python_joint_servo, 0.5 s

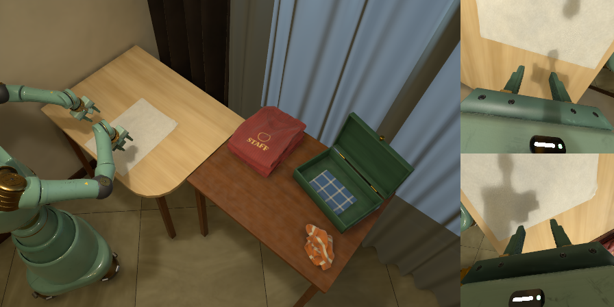R joints 54 23 -69 85 62 -92 -4, 539 -111 121, 38 1 -93, 93 -1 38, 51. L joints 56 28 -72 87 64 -87 -8, 544 147 121, 38 -1 -93, -93 1 -38, 51. Torso joints 418. Base. Camera 99 -1130 1615, 41 34 -84, 66 -75 2
right.servo_j([0.936, 0.398, -1.207, 1.489, 1.084, -1.598, -0.078])
right.gripper.move(0.051)
left.servo_j([0.971, 0.494, -1.254, 1.510, 1.120, -1.519, -0.137])
left.gripper.move(0.051)
torso.move(0.418)
base.move(0.000, 0.000, 0.000)

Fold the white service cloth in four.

right.servo_j([0.750, 0.558, -1.278, 1.862, 0.815, -1.641, 0.171])
right.gripper.move(0.061)
left.servo_j([0.788, 0.593, -1.328, 1.871, 0.820, -1.608, 0.187])
left.gripper.move(0.062)
